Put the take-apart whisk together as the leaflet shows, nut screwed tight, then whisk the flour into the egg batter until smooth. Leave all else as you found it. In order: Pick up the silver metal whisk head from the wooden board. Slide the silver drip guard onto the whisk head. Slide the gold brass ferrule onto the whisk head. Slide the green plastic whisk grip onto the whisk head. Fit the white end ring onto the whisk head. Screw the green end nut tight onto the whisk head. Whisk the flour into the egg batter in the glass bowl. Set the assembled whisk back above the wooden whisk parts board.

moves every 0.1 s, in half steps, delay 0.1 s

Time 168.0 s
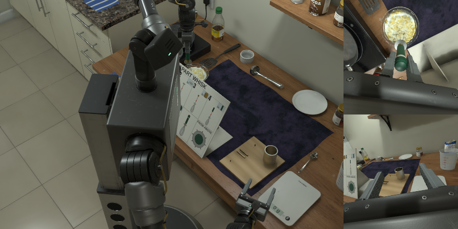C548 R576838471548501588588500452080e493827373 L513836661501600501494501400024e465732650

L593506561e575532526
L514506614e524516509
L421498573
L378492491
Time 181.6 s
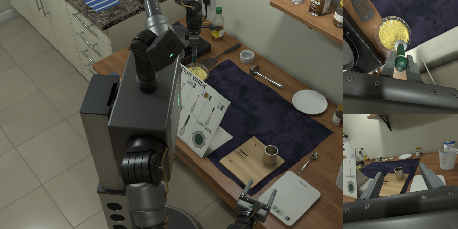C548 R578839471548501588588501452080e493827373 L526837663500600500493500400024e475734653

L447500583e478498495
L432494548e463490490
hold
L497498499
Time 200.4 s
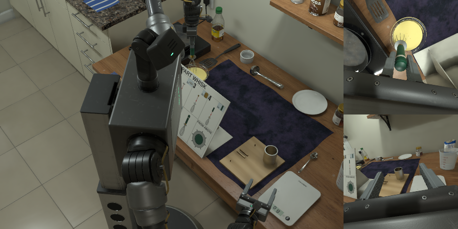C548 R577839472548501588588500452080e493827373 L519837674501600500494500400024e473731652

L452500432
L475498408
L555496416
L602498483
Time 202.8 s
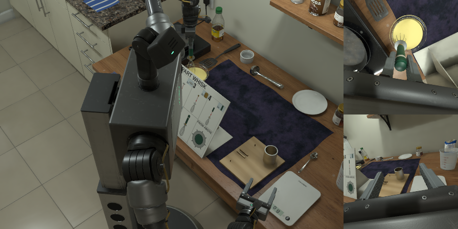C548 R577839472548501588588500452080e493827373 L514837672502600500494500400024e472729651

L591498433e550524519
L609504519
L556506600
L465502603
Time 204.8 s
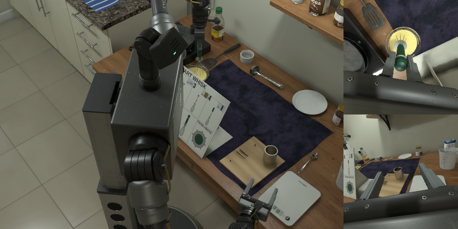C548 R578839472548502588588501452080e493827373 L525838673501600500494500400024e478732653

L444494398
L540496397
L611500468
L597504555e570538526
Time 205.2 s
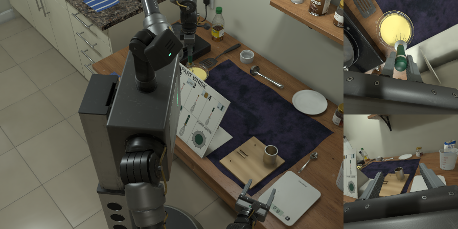C548 R577839471548501588588500452080e493827373 L522836659502600501493501400024e473729652

L517504611
L430498584
L382492496
L425494415
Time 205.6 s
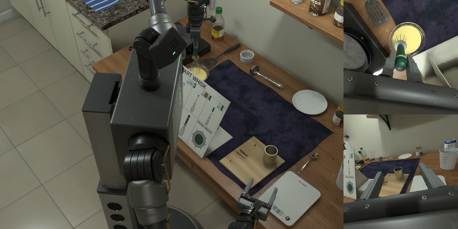C548 R577839472548501588588500452080e493827373 L516837673501600500494500400024e471728651

L525496388e493500499
L596500444e549528522
L606504547
L539504603
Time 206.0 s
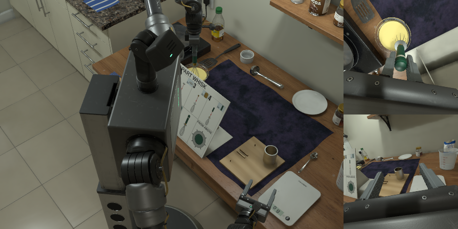C548 R577839471548501588588500452080e493827373 L524836659502600501493501400024e472729651

L437500594
L388494519
L410492422e424470472
L498496387
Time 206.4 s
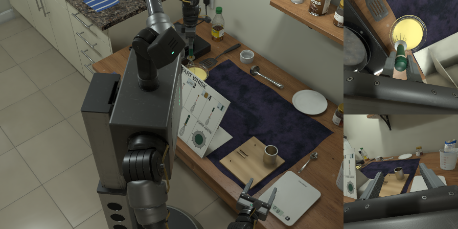C548 R576839472548501588588500452080e493827373 L513837668502600501494501400024e468727650

L590498431
L609502519
L554506601
L464502601e493502499
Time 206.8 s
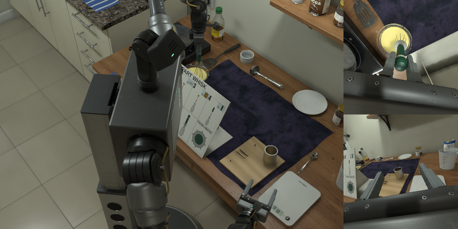C548 R578839471548501588588501452080e493827373 L528837663501600500493500400024e476730652

L387496535e431474478
L401492445e422468473
L482494385e468484488
L567498413e529512511
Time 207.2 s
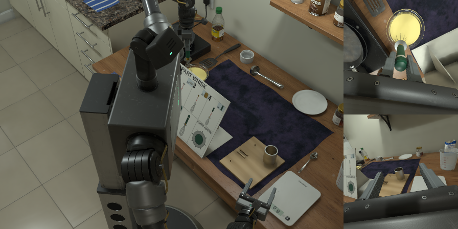C548 R576838472548501588588500452080e493827373 L512837667502600501494501400024e468727650

L604502508
L567504577
L482504591
L433498565
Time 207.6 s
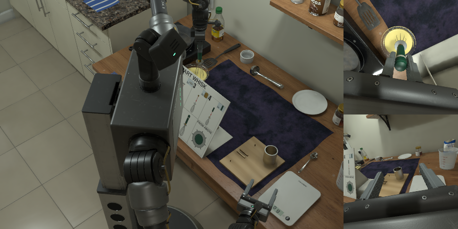C548 R578839472548502588588501452080e493827373 L525838670501600499494500400024e477731653

L447492528
hold
hold
L505502502
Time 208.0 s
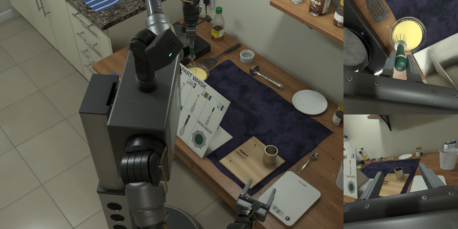C548 R577839471548501588588500452080e493827373 L518837674502600501494501400024e474729652

hold
hold
hold
hold
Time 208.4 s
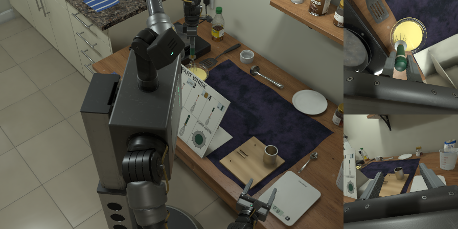C548 R577839472548501588588500452080e493827373 L518837674502600500494501400024e474729652

hold
hold
L498500501
hold
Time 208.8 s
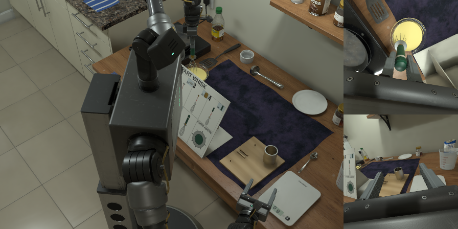C548 R577839472548501588588500452080e493827373 L519837674501600500494501400024e474729652

L494498492
L468498453
L454500416e445482481
L510498410e486502498
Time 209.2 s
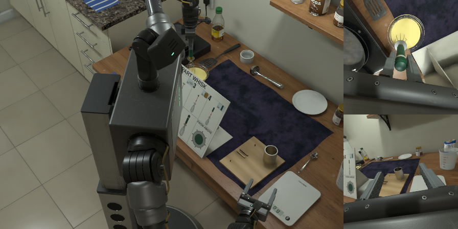C548 R578839472548501588588500452080e493827373 L513837666501600501494501400024e468727650

L588496443
L601500530
L555506603498500501500
L458504598
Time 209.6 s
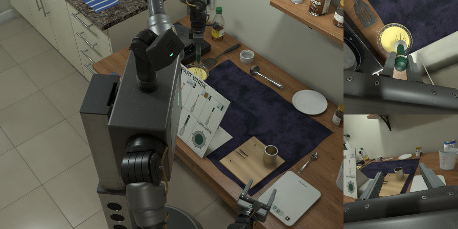C548 R578839471548501588588501452080e493827373 L528837668501600500494500400024e478731653

L385498532e430470476
L404492438e422470473
L485492382
L579496426
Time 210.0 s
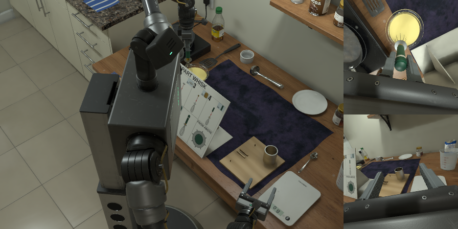C548 R576838472548501588588500452080e493827373 L512837666503600501494501400024e468727650

L620502510
L566506589
L468504610e498504501
L395496545e439476481
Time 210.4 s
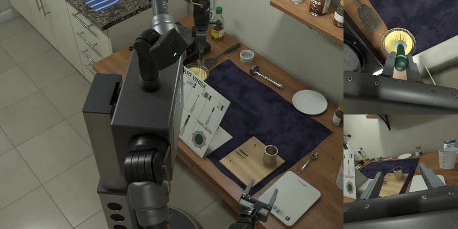C548 R578839472548502588588501452080e493827373 L526838673501600499494499400024e478731653

L388492449e419466470
L472494394e460482485
L570496406
L611502494
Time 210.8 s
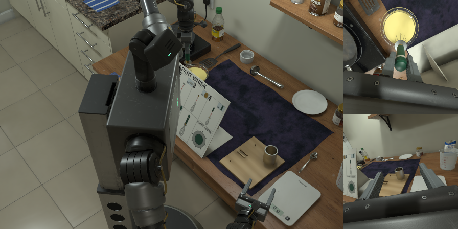C548 R576839471548501588588500452080e493827373 L517836659503600501494501400024e470728650

L585506583
L488502606
L401498564e447480484
L393492471
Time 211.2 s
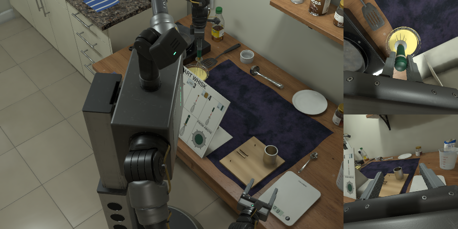C548 R578839472548502588588500452080e493827373 L520838674501600500494500400024e474729652

L448494394
L549496404
L614500471
L588504564e568536525
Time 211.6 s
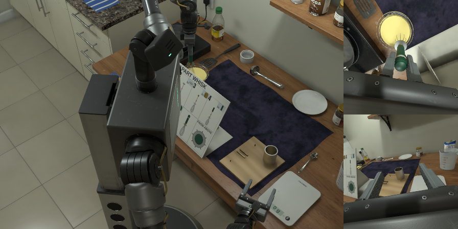C548 R577839471548501588588500452080e493827373 L523836659502600501494501400024e475729652

L511506613
L420498575
L381494489
L438492409e440474479
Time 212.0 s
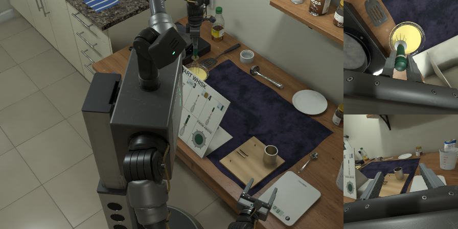C548 R577839472548502588588500452080e493827373 L518838674501600500494500400024e476730652

L530494386e498502501
L599500458e554528522
L608506550
L529504603
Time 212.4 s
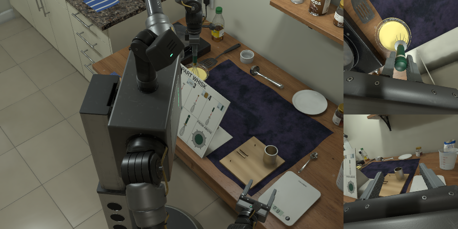C548 R577839471548501588588501452080e493827373 L524837660502600501493501400024e473728651

L432500594
L388494508
L412492416e426468472
L510494390e482496495
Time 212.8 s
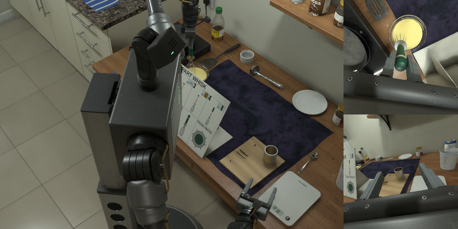C548 R577839472548501588588500452080e493827373 L514837671502600500494500400024e473728651

L595498434e553526520
L608504531e576534528
L553508605e551526517
L451500596e485494496
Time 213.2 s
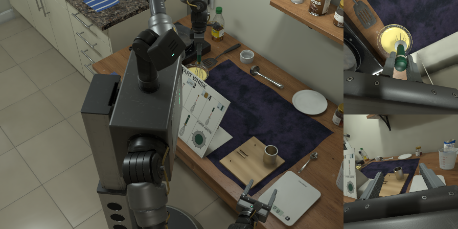C548 R578839471548501588588501452080e493827373 L528837665501600500494500400024e477730652

L383494528e430468476
L406492437
L489494382
L579498426
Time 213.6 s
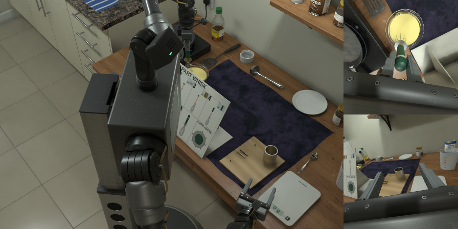C548 R576838471548501588588500452080e493827373 L513837662503600501494501400024e469726649

L618502513
L564506590
L470504610e498504501
L398496541e437478482
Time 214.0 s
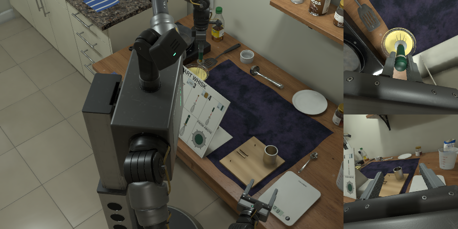C548 R578839472548502588588501452080e493827373 L526838673501600499494499400024e478730653

L389492449
L471494395
L567496405
L609502495
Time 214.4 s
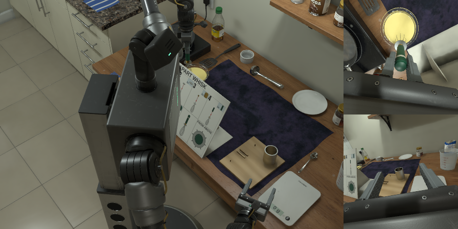C548 R576838471548501588588500452080e493827373 L515836661503600501494501400024e468726649

L583506583
L488502606e506510504
L402498565
L393492471
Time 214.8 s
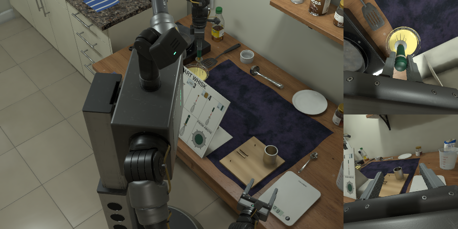C548 R578839472548502588588500452080e493827373 L520838674501600500494500400024e475729652

L447492395
L548496402
L613500474e567536527
L589506563
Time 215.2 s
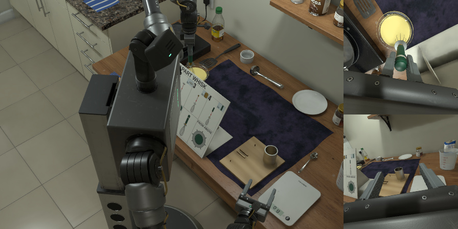C548 R577839471548501588588500452080e493827373 L523836659502600501493501400024e475728652

L512506615
L421498573
L380492490
L435492408e437474478
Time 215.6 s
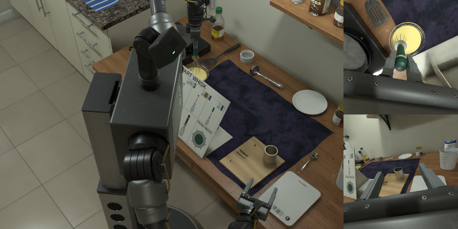C548 R577839472548501588588500452080e493827373 L515838672502600500494500400024e472727651

L526494386
L592500457
L597504551
L528504593
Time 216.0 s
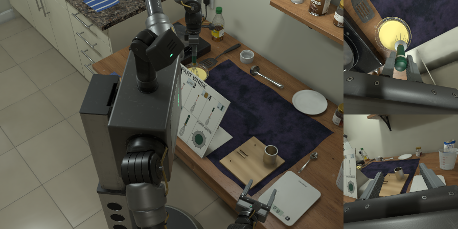C548 R577839471548501588588501452080e493827373 L523836660502600501493501400024e473727651

L451502581
L433494545
L464492514
hold
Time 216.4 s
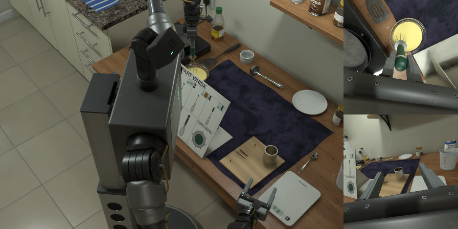C548 R576839471548501588588500452080e493827373 L518837674502600500494500400024e475728651

L507502501
hold
hold
hold
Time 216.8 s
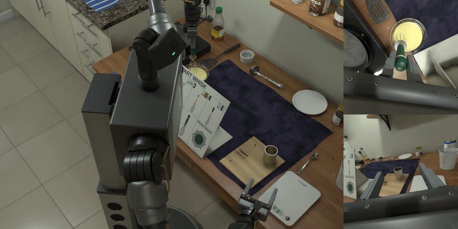C548 R578839472548501588588500452080e493827373 L519837675502600500494500400024e475728651

hold
hold
hold
hold
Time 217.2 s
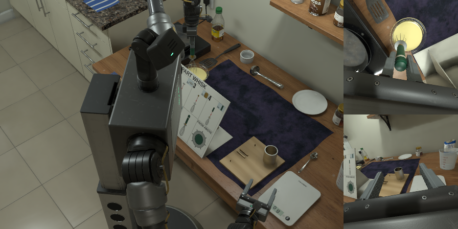C548 R577839472548501588588500452080e493827373 L519837674502600500494500400024e475728651

hold
hold
hold
hold
